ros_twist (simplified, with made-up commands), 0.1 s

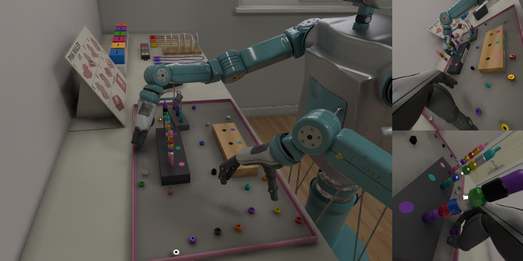R 714 -65 21, 24 -8 -97, 34 94 1, 14, tips 15 26 125, 15 66 125, 6 43 75. L 466 239 88, 0 0 -100, -76 65 0, 96, tips 15 12 123, 21 -106 124, 4 -106 125. Base. Camera 686 693 547, -17 -83 -54, -98 18 3

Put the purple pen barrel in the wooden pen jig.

right_twist: {linear: {x: 0.000, y: 0.000, z: 0.000}, angular: {x: 0.00, y: 0.00, z: 0.00}}
right_gripper: {position: 0.008}
right_thumb: {thumb_x: 0.000, thumb_y: 0.033, thumb_z: 0.000}
right_index: {index_x: 0.009, index_y: -0.045, index_z: 0.000}
right_middle: {middle_x: 0.000, middle_y: 0.000, middle_z: 0.000}
left_twist: {linear: {x: 0.000, y: 0.000, z: 0.000}, angular: {x: 0.00, y: 0.00, z: 0.00}}
left_gripper: {position: 0.096}
left_thumb: {thumb_x: 0.000, thumb_y: 0.000, thumb_z: 0.000}
left_index: {index_x: 0.000, index_y: 0.000, index_z: 0.000}
left_middle: {middle_x: 0.000, middle_y: 0.000, middle_z: 0.000}
cmd_vel: {linear: {x: 0.000, y: 0.000}, angular: {z: 0.00}}
